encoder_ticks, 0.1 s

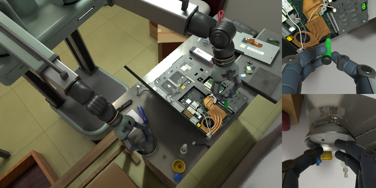R joints -3 69 73 9 -24 -103, 681 -124 36, 70 10 -71, -15 99 -1, 20, tips 0 -19 146, 12 18 147, -12 18 147. L joints 3 88 273 10 -65 -135, 837 174 136, 39 -14 -91, 60 78 14, 6, tips 0 11 145, 12 -11 146, -12 -13 146. Torso joints 636. Camera 864 -259 828, -36 32 -87, 78 62 -10
2017,2833,73,2152,1772,879,20,0,-19,146,12,18,147,-12,18,147,2084,3046,273,2164,1306,513,6,0,11,145,12,-11,146,-12,-13,146,636

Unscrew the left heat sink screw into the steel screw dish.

2017,2833,73,2152,1772,879,20,0,-19,146,12,18,147,-12,18,147,2085,3043,274,2165,1310,511,0,0,-4,138,12,-2,142,-12,2,140,636
